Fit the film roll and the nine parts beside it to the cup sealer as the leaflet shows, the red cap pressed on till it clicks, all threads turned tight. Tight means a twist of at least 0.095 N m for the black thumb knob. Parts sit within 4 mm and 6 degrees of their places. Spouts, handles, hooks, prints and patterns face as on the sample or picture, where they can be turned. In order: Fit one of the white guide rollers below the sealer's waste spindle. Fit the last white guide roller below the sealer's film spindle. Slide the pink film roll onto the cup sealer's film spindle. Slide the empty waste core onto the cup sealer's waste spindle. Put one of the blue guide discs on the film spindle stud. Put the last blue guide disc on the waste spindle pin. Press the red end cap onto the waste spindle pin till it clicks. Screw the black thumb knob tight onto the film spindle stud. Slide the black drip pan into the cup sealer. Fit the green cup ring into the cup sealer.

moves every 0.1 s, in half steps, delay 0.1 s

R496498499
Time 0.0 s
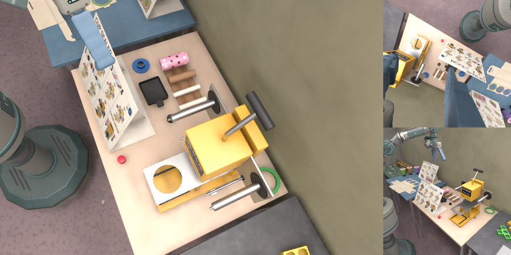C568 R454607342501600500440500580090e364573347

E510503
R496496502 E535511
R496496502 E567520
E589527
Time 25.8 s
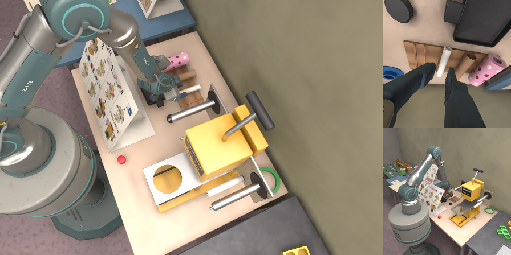C568 R505734390536583541460474588026e453591347

hold
hold
R507510506
R515524513
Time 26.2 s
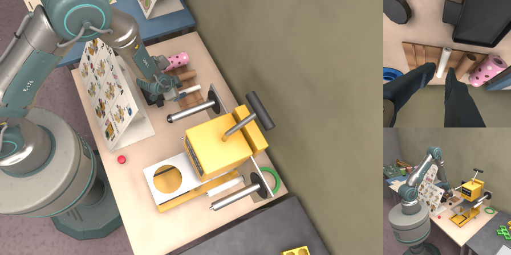C568 R505734390537583541460474588026e453591347

R519538520
R521542521
R517538520
R515532515500500500500
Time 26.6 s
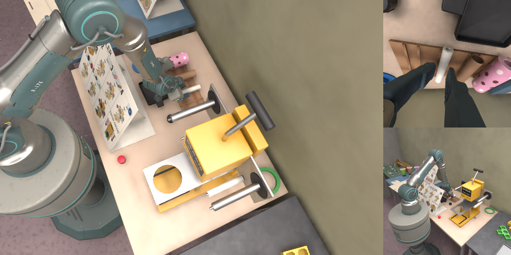C568 R509741394536583541460474588026e457598350

R508518509
R503510503
hold
hold
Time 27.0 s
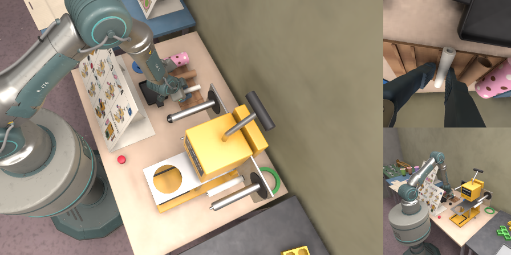C568 R511746396536584541460474588026e460603353

hold
R500498500500500500490
R500498500500500500490
R500498500500500500490
R498498499
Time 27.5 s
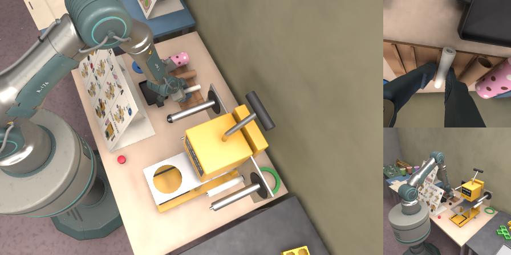C568 R512746396536584541460474588025e460603353

hold
R498498499500500500490
R498498499
R498486499
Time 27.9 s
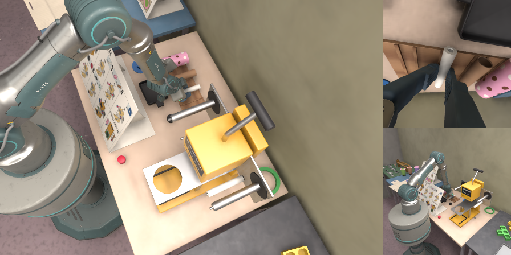C568 R512746396536584541460474588019e460603353

R498472499
R498460499
R498460499
R498472499
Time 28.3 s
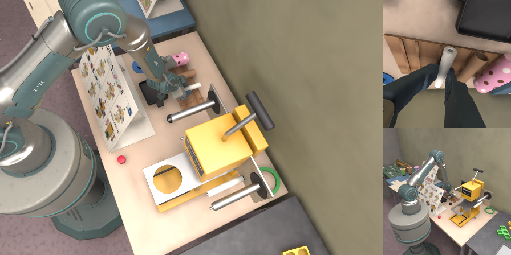C568 R512741396536584541460474588019e458599351

R498486499
hold
hold
hold
R496484493
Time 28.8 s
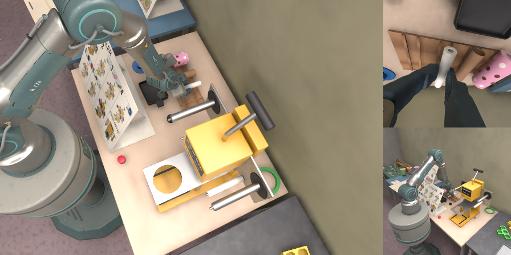C568 R512738396536584541460474588019e457597350

R496466484502498501500
R494434471506496500500
R493412460510496501500
R488396455510496501500
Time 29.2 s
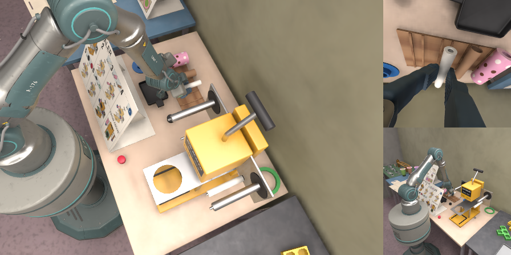C568 R511732393535583543459473587019e454592347

R487394452510496501500
R485394452510494501500
R483394449510494501500
R481396449509496498500
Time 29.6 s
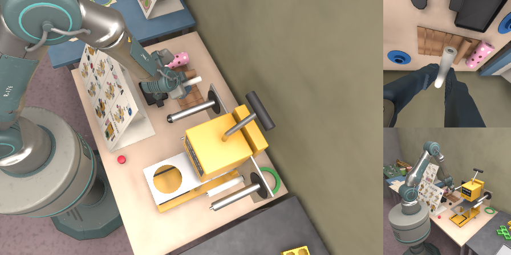C568 R509712384534580550456466583019e444578333

R476398445509496498500
R469404439510496501500
R465410434510496503500
R458420426509496505500
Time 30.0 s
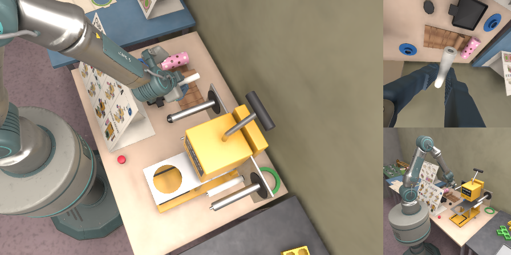C568 R504692372532576556453461580019e429566321

R453428421509496505500
R450438416509496505500
R446446413509496504500
R441460410509496506500
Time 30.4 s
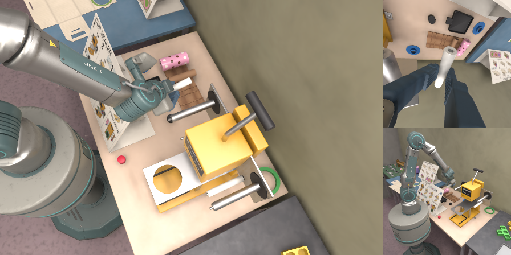C568 R496677357529573562453455576019e414560311

R434476411508498508500
R428502416508498510500
R426528423507498512500
R441554429507500512500
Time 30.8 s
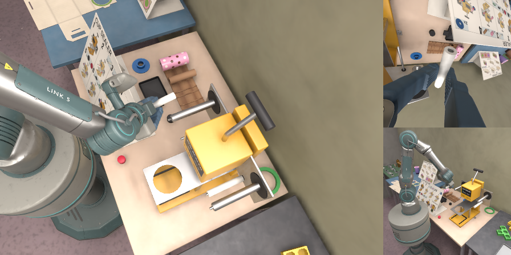C568 R483673339525571567454448572019e404557306

R461574436508502512500
R494590443506504511500
R522594449506506511500
R547590456506508509500
